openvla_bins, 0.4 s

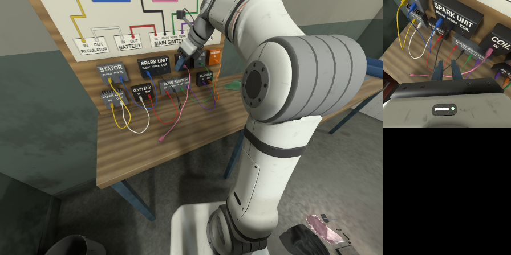R -54 -263 549, -55 40 73, 40 -65 65, 20. Base. Camera 1255, 0 -71 -70

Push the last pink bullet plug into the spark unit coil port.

119 159 115 128 85 88 46 128 128 128
